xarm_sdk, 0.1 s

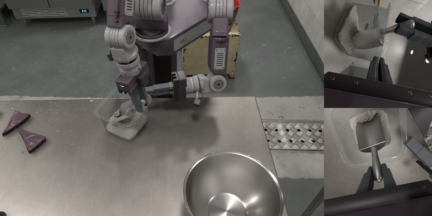R 258 -425 149, 13 5 -99, -31 95 0, 22. L 191 -348 114, -56 -83 1, 0 1 100, 4. Camera 801 -807 842, -51 44 -73, 69 72 -5
right.set_servo_cartesian([258.1, -425.5, 149.0, 179.7, 8.3, -162.0])
right.set_gripper_position(166)
left.set_servo_cartesian([191.4, -347.7, 113.9, 89.6, -0.1, -34.4])
left.set_gripper_position(30)

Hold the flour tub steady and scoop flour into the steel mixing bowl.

right.set_servo_cartesian([258.7, -424.7, 145.5, 179.8, 5.5, -162.0])
right.set_gripper_position(93)
left.set_servo_cartesian([191.3, -347.6, 112.3, 89.7, -0.1, -34.4])
left.set_gripper_position(35)
